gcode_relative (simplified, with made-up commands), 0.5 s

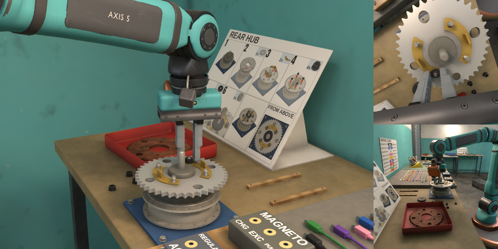R 562 203 105, 0 -1 -100, -96 28 0, 18. Base. Camera 180 -513 438, 44 84 -32, 89 -46 0

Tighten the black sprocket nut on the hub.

G91 G1 X-0.5 Y0.0 Z-0.8 A-0.1 B-0.2 C7.9 S18.3
